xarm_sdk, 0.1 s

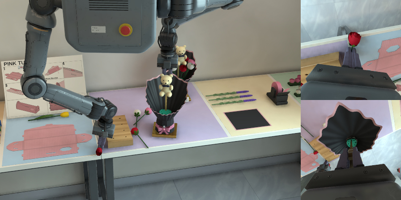R 321 -217 276, 0 0 -100, -9 -100 0, 16. L 130 88 18, 2 19 -98, 7 98 19, 3. Base. Camera -1530 -168 1227, 87 1 -50, 2 -100 1
right.set_servo_cartesian([321.5, -217.1, 276.0, -179.9, 0.2, -5.2])
right.set_gripper_position(147)
left.set_servo_cartesian([129.7, 88.4, 17.5, 169.1, 0.5, 175.9])
left.set_gripper_position(23)
base.move(0.0, 0.0, 0.0)

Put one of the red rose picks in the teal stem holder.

right.set_servo_cartesian([321.5, -217.3, 275.9, -179.9, 0.2, -5.2])
right.set_gripper_position(273)
left.set_servo_cartesian([129.7, 88.6, 17.8, 169.1, 0.5, 175.9])
left.set_gripper_position(2)
base.move(0.0, -0.2, 0.0)
